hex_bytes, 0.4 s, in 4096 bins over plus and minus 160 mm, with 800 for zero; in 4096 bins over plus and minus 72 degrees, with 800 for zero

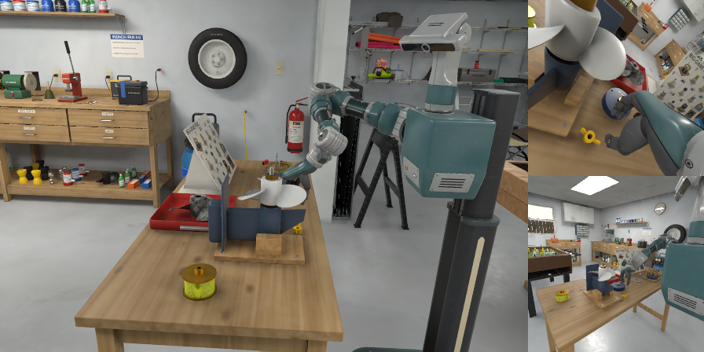R 106 450 1138, 1 100 -1, -97 1 23, 37, tips 15 21 124, 24 73 125, 6 73 125, -10 40 66, -21 39 60. Camera 557, 1 31 95, 100 -3 0

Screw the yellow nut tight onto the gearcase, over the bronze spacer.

866736A578048058C19C4800800800800800800800800800800800800800800800
